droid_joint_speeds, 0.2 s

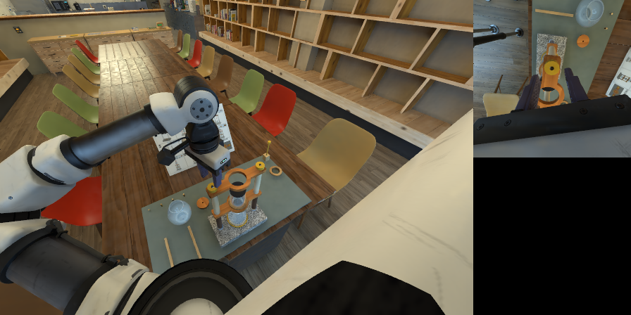R joints -44 99 60 135 62 104 155, 505 -126 1104, 0 0 -100, 95 31 0, 41. Torso joints 672. Base. Head -32 46. Camera 239 -42 1465, 59 -37 -72, -53 -85 0

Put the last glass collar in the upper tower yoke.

[0.01, 0.01, 0.00, 0.00, 0.00, 0.00, -0.01, 0.62, 0.000, -0.020, -0.029, 0.00, 0.00, 0.00]
